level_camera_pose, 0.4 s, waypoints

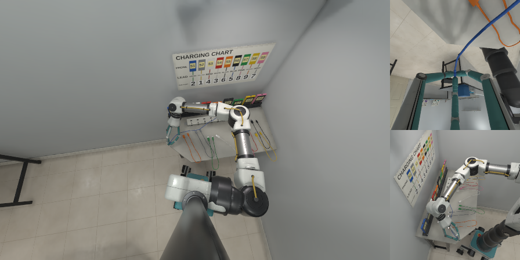R -179 978 280, -26 71 -66, 61 -41 -68, 6, tips 0 -9 199, 8 5 200, -8 5 200. Base. Camera 1099, 0 93 36, 100 0 0
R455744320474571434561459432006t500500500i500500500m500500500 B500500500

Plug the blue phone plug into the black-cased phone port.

R467743317482571432533439428000t500504499i495495498m505497497
